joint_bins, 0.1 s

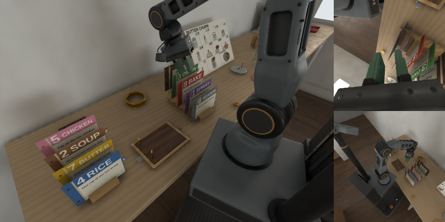R joints 16 6 115 -10 84 -111, 339 -117 1138, -44 -6 -90, 89 12 -44, 22. Torso joints 575. Base. Camera 134 418 1445, 35 -65 -67, -89 -46 -1

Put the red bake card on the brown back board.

148 134 123 148 123 115 61 128 128 128 128
